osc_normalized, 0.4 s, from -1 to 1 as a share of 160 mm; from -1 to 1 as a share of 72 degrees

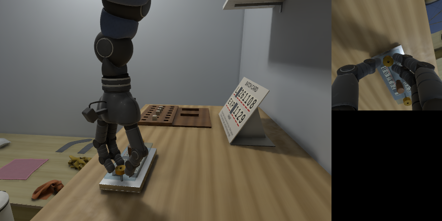R 118 -660 866, 0 1 -100, 43 90 1, 26, tips 0 -25 176, 15 23 178, -15 23 178. Base. Camera -298 -848 1122, 94 19 -27, 19 -98 -1

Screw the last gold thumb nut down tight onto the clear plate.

[0.014, 0.000, 0.000, -0.002, -0.003, 0.586, 0.66, 0.000, 0.000, 0.000, 0.000, 0.000, 0.000, 0.000, 0.000, 0.000, 0.000, 0.000, 0.000]
